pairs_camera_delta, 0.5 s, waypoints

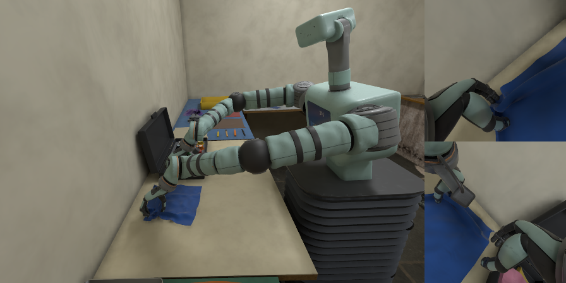R -151 130 946, 4 93 37, -100 4 2, 33, tips 13 16 104, 17 62 105, 4 62 105. L -208 256 809, 1 93 37, 97 -9 21, 38, tips 12 -14 104, 17 -64 106, 4 -65 105. Base. Camera 548, -4 -93 -38

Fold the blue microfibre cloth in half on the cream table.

R: position x=+0 y=+0 z=+0 grip=+1 thumb thumb_x=+0 thumb_y=+0 thumb_z=+0 index index_x=+0 index_y=+0 index_z=+0 middle middle_x=+0 middle_y=+0 middle_z=+1 | L: position x=+2 y=+1 z=+1 rotation rx=+0.0 ry=+0.1 rz=+0.0 grip=+1 thumb thumb_x=+0 thumb_y=+1 thumb_z=+1 index index_x=+0 index_y=+0 index_z=+0 middle middle_x=+0 middle_y=+0 middle_z=+0 | base forward=+0 left=+0 turn_left=+0.0
